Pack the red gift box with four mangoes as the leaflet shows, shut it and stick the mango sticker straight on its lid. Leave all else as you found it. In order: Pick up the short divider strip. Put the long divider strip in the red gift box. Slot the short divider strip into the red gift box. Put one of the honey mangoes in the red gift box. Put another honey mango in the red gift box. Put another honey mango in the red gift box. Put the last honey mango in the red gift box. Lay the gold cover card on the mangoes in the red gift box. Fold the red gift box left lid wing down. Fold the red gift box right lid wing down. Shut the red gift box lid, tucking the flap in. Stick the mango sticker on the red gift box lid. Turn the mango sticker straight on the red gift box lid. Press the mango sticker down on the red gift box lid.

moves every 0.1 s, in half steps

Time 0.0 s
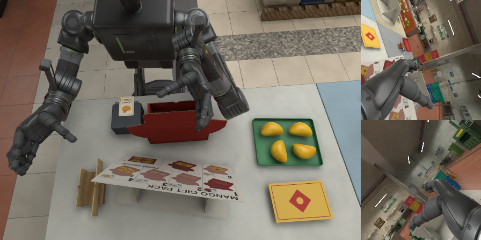C566 R423614283559483421419482444096t515488623i521606624m504606625r487607622l472604602e372691350 L497616308446485417421475556096t515512623i521394624m504394625r487393622l472396602e542681345

R499498502 L499498502
R499492504e518508501 L499492504e484506498
R500478506e553514504 L498478506498500499500e455508496
R500462508498500499500e577508513 L500462508e435504501
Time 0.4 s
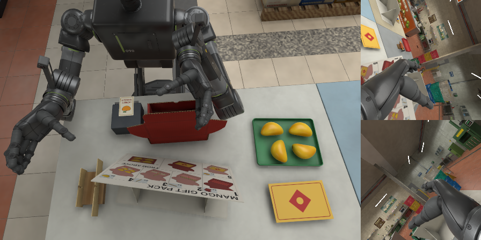C566 R423611283559483421420481444096t515488623i521606624m504606625r487607622l472604602e376693350 L497613309446485417421476556096t515512623i521394624m504394625r487393622l472396602e538681345

R500448508e584494517 L500450508e429492507
R498440506e583478517 L498442506e427480509
R499444502e574468516 L499444502e433474510
R500454500e557468518 L498454499e448476515
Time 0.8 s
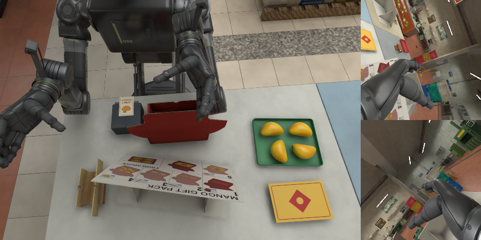C566 R423600284559482421420481444096t515488623i521606624m504606625r487607622l472604602e393688353 L497601310446485417421476556096t515512623i521394624m504394625r487393622l472396602e523677346

R500458500e545468519 L498458499e458476517
R498458499e543466518 L499458502e458474517
R499458502e543464518 L499458502e458474517
R499460502e545462519 L498458501e454472516
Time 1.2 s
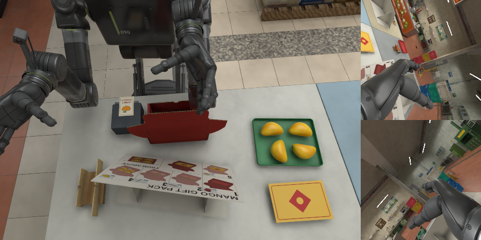C566 R423592284559482421420481444096t515488623i521606624m504606625r487607622l472604602e402681357 L497594309446485417421476556096t515512623i521394624m504394625r487393622l472396602e514671349

R498460501e547460517 L498460499e450470517
R498460499e553460519 L498460499e441470517
R501468498e554462521 L498466499500500500500e438474522
R501482498e551474525 L500480500e439486527
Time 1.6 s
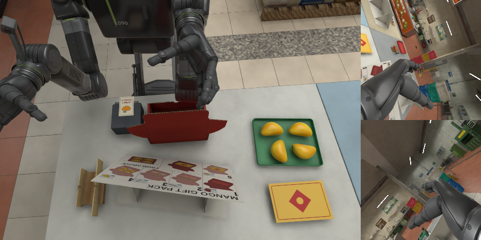C566 R423584283559482421420481444096t515488623i521606624m504606625r487607622l472604602e413673361 L497585309446485417421476556096t515512623i521394624m504394625r487393622l472396602e503665353

R500494500e539486517 L500494500e451496520
Re519496505
hold
R499494504500500500500 L499494502500500500500
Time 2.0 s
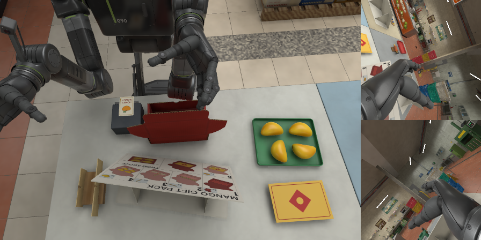C566 R423584283559482421419481444096t515488623i521606624m504606625r487607622l472604602e418671364 L497586308446485417421476556096t515512623i521394624m504394625r487393622l472396602e496665356

hold
hold
B498505501
B495516504
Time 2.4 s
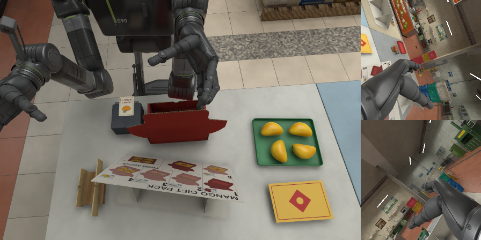C566 R423584283559482421420482443096t515488623i521606624m504606625r487607622l472604602e419671364 L497585308446486417421476556096t515512623i521394624m504394625r487393622l472396602e497665356

B492528507
B488538509
B485547511
B483554512
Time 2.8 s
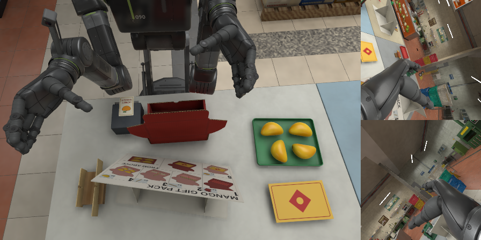C566 R447584288562483423421481441096t515488623i521606624m504606625r487607622l472604602e436671367 L520585315449485416419475554096t515512623i521394624m504394625r487393622l472396602e515665361

B482557513
B482557513
B482557513
B484552513
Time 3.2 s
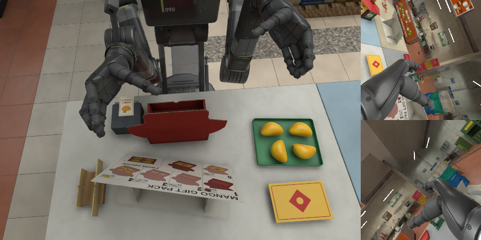C566 R474584294564483425423481438096t515488623i521606624m504606625r487607622l472604602e464671374 L547585324451485414417475551096t515512623i521394624m504394625r487393622l472396602e543664371

R497498501 B486546511
B488537509
B491527506
B496514503
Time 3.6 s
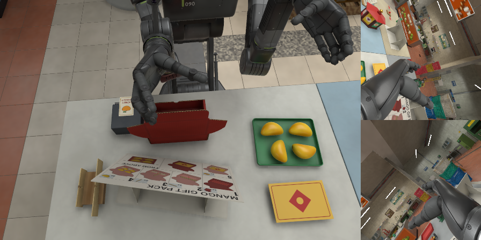C566 R497584300566483427425481436096t515488623i521606624m504606625r487607622l472604602e482671379 L568585333454485413416475548096t515512623i521394624m504394625r487393622l472396602e561665379

hold
hold
hold
hold
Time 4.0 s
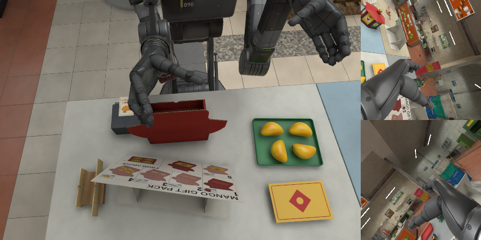C566 R495584299566483427425482436096t515488623i521606624m504606625r487607622l472604602e483671380 L566585332454486413416476548096t515512623i521394624m504394625r487393622l472396602e562664379

hold
R504496506500500500500
hold
hold
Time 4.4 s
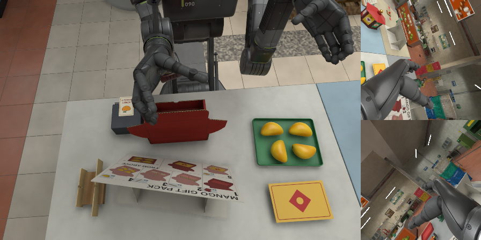C566 R496584300566483427425481436096t515488623i521606624m504606625r487607622l472604602e483671380 L568585332454485412416475548096t515512623i521394624m504394625r487393622l472396602e562664379

hold
Rr500499500
Ri501500500m501500500r500482501l500495503
Ri502500500r501452490l503467506
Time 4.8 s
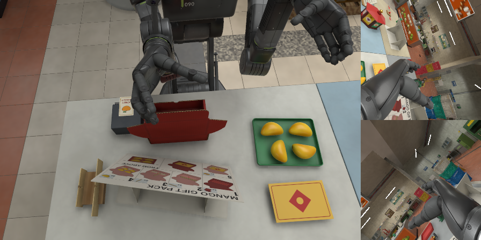C566 R496584300566483427425482436096t515488623i522605624m504606625r488595623l472601604e483671380 L567585332454485412416475548096t515512623i521394624m504394625r487393622l472396602e562664379

Ri502500500m502500500r502438461l507440489
Rr502457449l507443460
Rr501483462l502471455
Rr501498481l500495470
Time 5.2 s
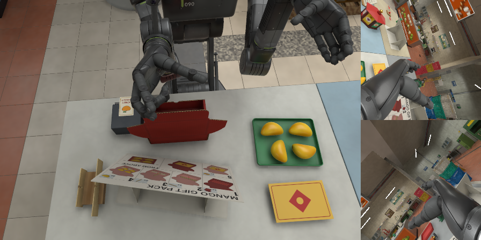C566 R496584300566483427425482436096t515488623i523606624m506606625r490540572l478538566e483671380 L567585332454485412416475548096t515512623i521394624m504394625r487393622l472396602e562664379

Rl500501489
Rr500500495l501500496
Rr500500498 Lr500501500
Li501500500m501500500r500518501l500505503
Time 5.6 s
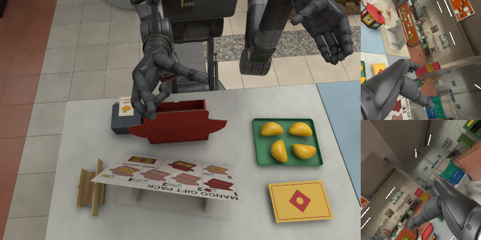C566 R496584300566483427425482436096t515488623i523606624m506606625r490540566l479539560e483671380 L567585332454485412416475548096t515512623i521394624m504394625r487394622l472396602e562664379

Li502500500r501547490l503533506
Li502500500m502500500r502562461l507560489
Lr502544450l507557460
Lr501517458l502529455
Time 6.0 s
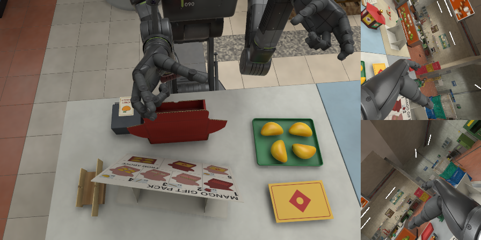C566 R496584300566483427425482436096t515488623i523606624m506606625r490540566l479539560e483671380 L567585332454485412416475548096t515512623i523394624m506394625r489459579l478462580e562664379

Lr501502480l501505470
hold
Rt500502501i500495501m500498500 Lt500498501i500505501m500502500l501500496
R489504500t500507501i500489501m500492500e480504497 L495500502498502495500t500493501i500511501m500508500r500500499e512506502
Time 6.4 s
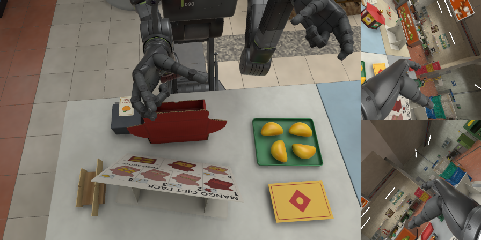C566 R496584300566483427425482436096t515489623i523602625m506605625r490540566l479539560e483671380 L567585332454485413416476549096t515511623i523398625m506395625r490460567l479461561e562664379

R476510495503500499500t500511501i501486501m500488500e454510491 L490504505497506490500t500489501i501514501m500512500e525514507
R453522488508502497500t500513501i501488500m500488500e426512487 L479512505494512483500t500487501i501512500m500512500e544526515
R432528487510504495500t500512500i500489500m500488500e402514488 L471516504490516475500t500488500i500511500m500512500e560534521
R410536489514504497500t500512500i500489500m500488500e369512490 L462524505489520468500t500488500i500511500m500512500e583540530
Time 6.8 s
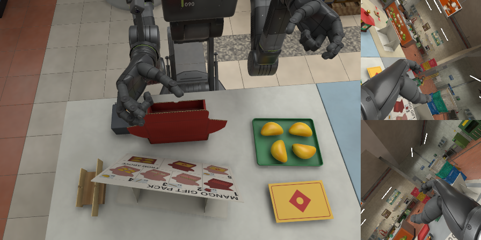C566 R487589297565485425424486437072t515503625i524587626m506591625r490540566l479539560e469674377 L563588333446488417418488555072t515497625i524413626m506409625r490460566l479461560e571669382

R395534494515504499500t500512500i500488500m500488500e344502498 L457526507486524463500t500488500i500512500m500512500e601538539
R387530504518504503500t500512500i500488500m500488500e358494508 L454530508483526461500t500488500i500512500m500512500e600536547
R385524516522504504500t500511500i500488500m500488500e391488512 L454532508481524461500t500489500i500512500m500512500e579534550
R388516530525506507500t500510500i500494500m500488500e412482511 L455536511481522461500t500490500i500506500m500512500
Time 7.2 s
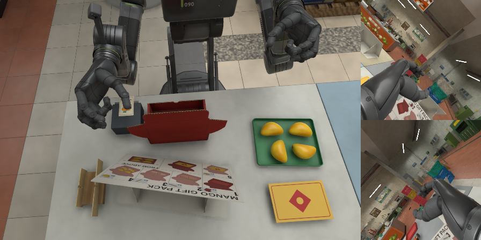C566 R464596297563495422422494438042t515517625i524572626m506576625r490540566l479539560e441673378 L553595334431497428429516568042t515483625i524428626m506424625r490460566l479461560e590677391

R391512538527508513500t500509500i500495500m500495500e417474511 L454536513479522460500t500491500i500506500m500505500
R397508544530510516500t500503500m500495500e419466510 L453538512477520459500t500497500m500505500
R405508547532510517500t500504500e424460509 L452540514476520461500t500496500
R415512549534512517500t500504499i500497499m500497499r500500499l500500499 L451542516476518461500t500498499i500502499
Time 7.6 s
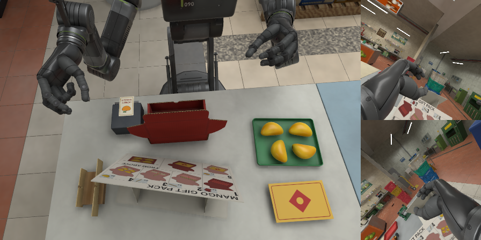C566 R439600307555522420418499443028t515525625i524567626m506567625r490540566l479539560e424667381 L541605337421510440451549572027t515475625i524434626m506433625r490460566l479461560e600682401

R426516549536516518500t500501500i500500499m500499500 L453542516476516461500t500491498i499504499m500504499r500500498l500499498
R440522544537518521500t500501500 L450540519476518463500t500499500i500501500m500501500r499500500l500500499
R458530537537520521500t500499500i500501500 L447542520476518463500t500496499i500502500m500502499r500500499l500500499
R475542527535522520500r500500501l500500501 L446542522474516462500t500502501i500498500m500499500r500500501l500500501
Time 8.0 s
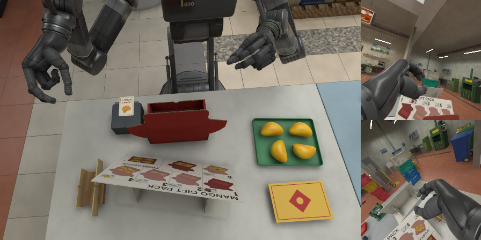C566 R427608315539549422411500455026t515526624i524567625m506567625r490540566l479539559e413659383 L529615341419523446477572565020t515470623i524436625m506435625r490460565l478461559e608682406

R488550515531522519500i500500501 L446542522474516462500i500498500
R499562502528522517500 L446540524473516464500
R505574491525522514500e494510510 L443540525473516464500
R505588481519522512500e498522516 L443540525473516464500
